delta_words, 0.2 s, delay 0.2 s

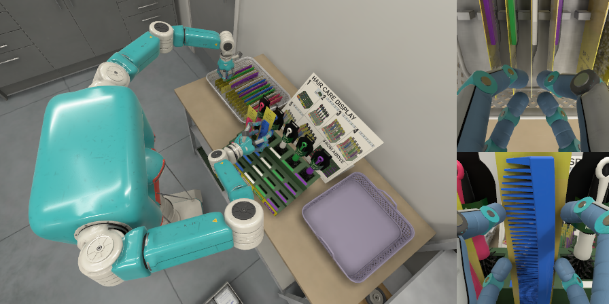R 160 730 469, 78 5 63, 41 71 -57, 63, tips 0 -38 122, 38 0 123, 0 38 122, -38 0 122. L 18 887 925, 1 100 0, 98 -1 -20, 15, tips 0 14 123, 15 0 123, 0 -15 123, -15 0 123. Base. Camera 981, 3 89 46, 100 -4 0

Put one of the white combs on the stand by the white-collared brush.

R left 2 down 3 tipaway 0 close 15t500522492i467500488m500468488r532500488 L left 2 down 4 near 1 open 1t500501500i500500500m500500500r500500500 B500500500
